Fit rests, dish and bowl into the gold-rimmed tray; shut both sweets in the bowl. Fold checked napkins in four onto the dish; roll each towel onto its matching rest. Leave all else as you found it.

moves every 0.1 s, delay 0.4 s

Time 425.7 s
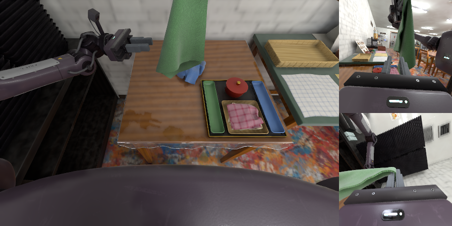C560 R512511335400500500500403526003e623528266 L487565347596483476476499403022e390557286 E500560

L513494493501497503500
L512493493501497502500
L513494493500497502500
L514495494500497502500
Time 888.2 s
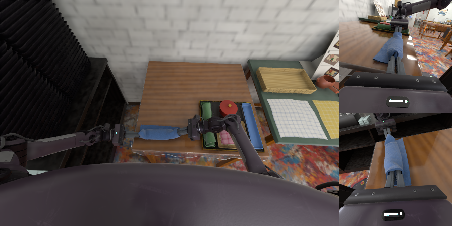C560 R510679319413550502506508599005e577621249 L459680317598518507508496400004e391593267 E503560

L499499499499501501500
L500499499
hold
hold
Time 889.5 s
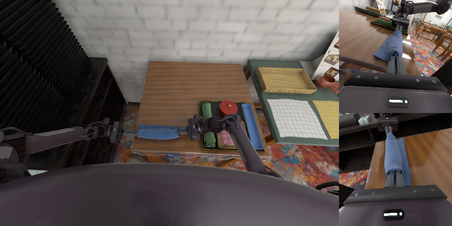C560 R510679319413550502506508599005e577621249 L457679318597522501506479402004e391590270 E503560

L500498500483497502500
L500498500483497502500e502503500
L500499500483496502500
L500500499483496502500
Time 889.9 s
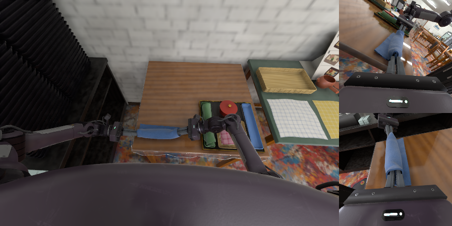C560 R510679319413550502506508599005e577621249 L456679318597525499511454412004e391590271 E503560

L500499499483495502500
L500499500483495502500
L500499499483496502500
L501499500483495502500
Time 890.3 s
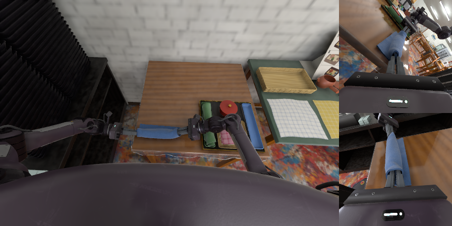C560 R510679319413550502506508599005e577621249 L456679319596527497517433427004e391590271 E503560

L501499500483495502500
L500499499483495502500
L500499500484495502500
L500499500484495502500
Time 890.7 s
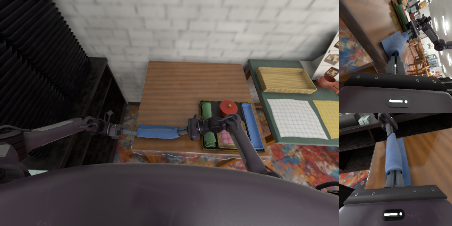C560 R510679319413550502506508599005e577621249 L456679319596529497523418448004e391590271 E503560

L500499499483495502500
L500499499483495502500
L500499500484495502500
L500499500484495502500
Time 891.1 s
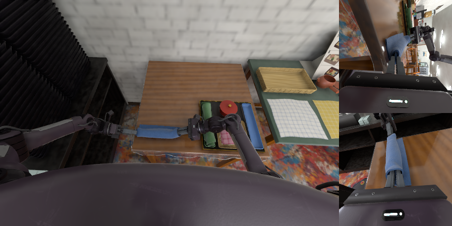C560 R510679319413550502506508599005e577621249 L456679319595531497529407476004e391591271 E503560

L500499499483494502500
L500499499483494502500
L500499500484495502500
L500499500484495502500
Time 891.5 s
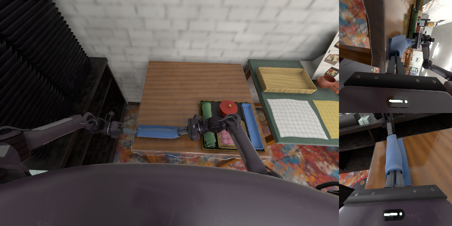C560 R510679319413550502506508599005e577621249 L456679319595532496532405499004e391591271 E503560

L500499500483494502500
L500499499483494502500
L500499499484494502500
L500499499484494502500
